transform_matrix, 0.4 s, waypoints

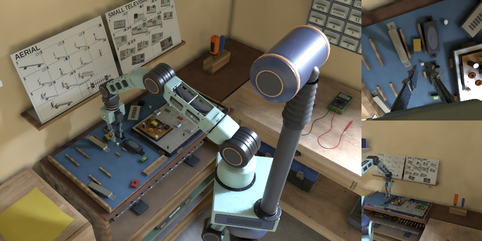R 579 -316 75, 1 0 -100, -55 -83 -1, 25. Base. Camera 126 856 1299, 9 -73 -68, -99 -14 1
matrix: 0.834 -0.551 0.009 0.579 -0.551 -0.834 0.003 -0.316 0.005 -0.008 -1.000 0.075; gripper: 0.025
base: 0.000 0.000 0.000

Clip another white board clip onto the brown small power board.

matrix: 0.835 -0.551 0.008 0.579 -0.551 -0.835 0.003 -0.318 0.005 -0.007 -1.000 0.032
